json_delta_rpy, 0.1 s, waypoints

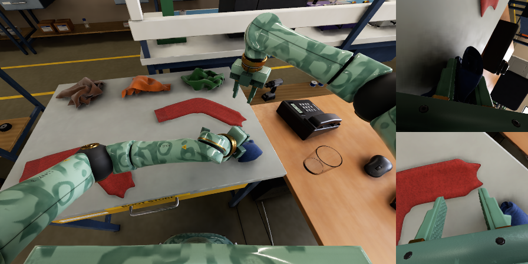R 596 -164 920, 0 0 -100, -52 -85 0, 46. L 456 -164 832, 47 -64 -61, 35 -50 79, 17. Base. Head 0 54. Camera 167 0 1297, 58 0 -81, 0 -100 0

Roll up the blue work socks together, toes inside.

{"right": {"position": {"x": 0.1, "y": 0.1, "z": 0.4}, "rotation": {"roll": 0.1, "pitch": 0.0, "yaw": -0.2}}, "left": {"position": {"x": -3.5, "y": 5.9, "z": -2.5}, "rotation": {"roll": 0.0, "pitch": 0.5, "yaw": 0.1}, "grip": 0.10}, "base": {"forward": 0.1, "left": -0.6, "turn_left": 0.0}, "head": {"pan": -0.1, "tilt": -0.4}}
